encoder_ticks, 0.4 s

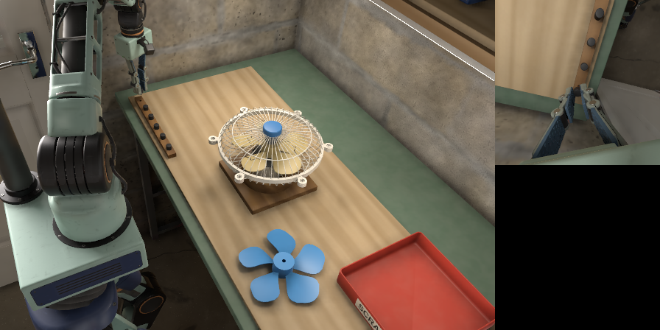R joints -70 53 -9 72 9 55 119, 293 554 84, 0 0 -100, -87 -50 0, 14. Torso joints 393. Base. Camera 7 -619 913, 36 61 -70, 88 -47 5
1254,2653,1946,2872,2150,2674,3406,14,393,0,0,2048

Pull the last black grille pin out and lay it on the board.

1256,2658,1949,2878,2152,2660,3400,0,393,0,0,2048
